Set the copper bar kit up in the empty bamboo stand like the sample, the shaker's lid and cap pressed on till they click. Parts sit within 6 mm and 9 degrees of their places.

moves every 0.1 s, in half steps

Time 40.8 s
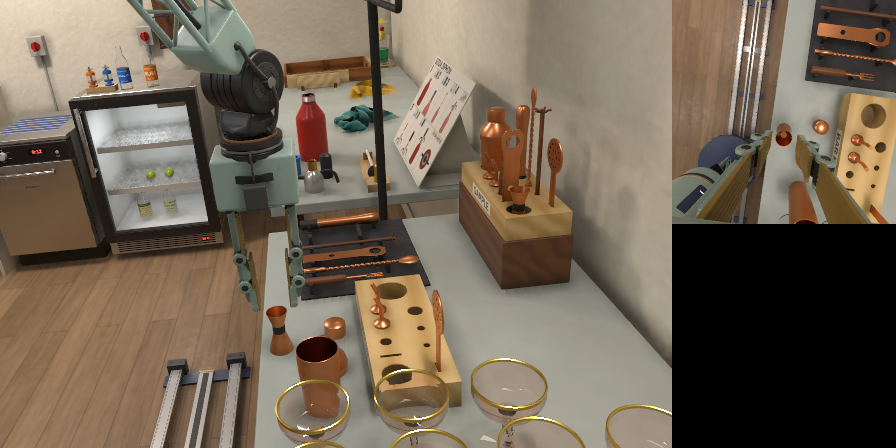C525 R464625456500600500600500509048e419452391

R500528500
R500534500
R500530500
R500520500
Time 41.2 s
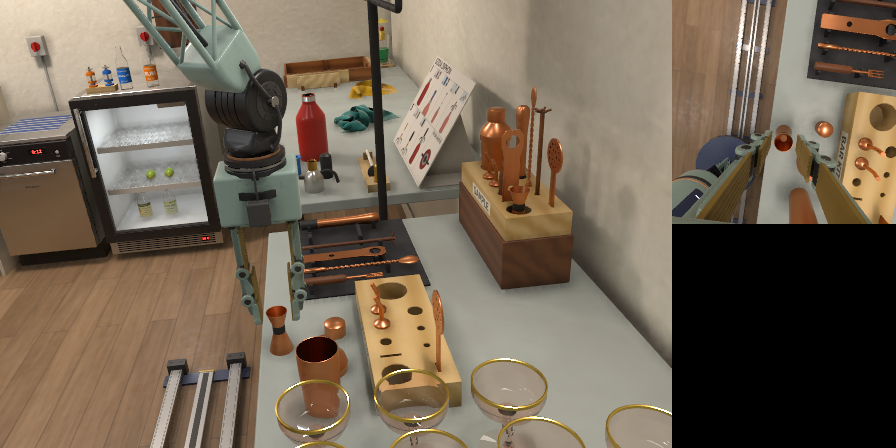C525 R464631457500600500600500509048e422455395

R500508500
hold
R500500500
hold
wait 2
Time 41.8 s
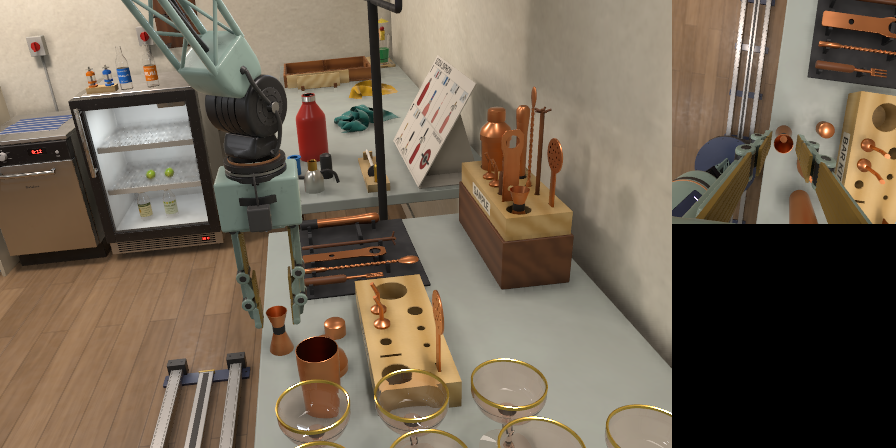C525 R464633457500600500600500509048e423455396

R500500500500502500472
hold
hold
hold
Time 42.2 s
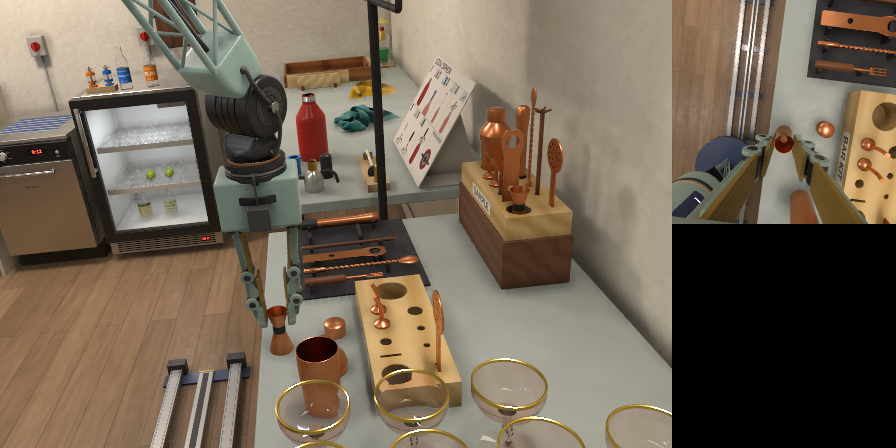C525 R464633457500600500600500508033e423455396

hold
hold
R500494500
R500482500
